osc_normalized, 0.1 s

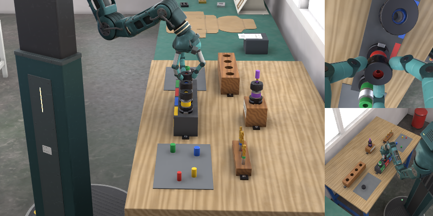R 85 -465 143, 0 1 -100, -29 96 0, 38, tips 0 -28 151, 23 13 151, -24 14 152. Base. Camera -1470 -1361 849, 76 49 -42, 54 -84 -1

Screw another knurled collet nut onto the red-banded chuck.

[0.000, 0.000, 0.000, 0.009, 0.011, 0.028, 0.51, 0.000, -0.018, 0.006, 0.026, 0.007, 0.006, -0.026, 0.013, 0.006, 0.000, 0.000, 0.000]
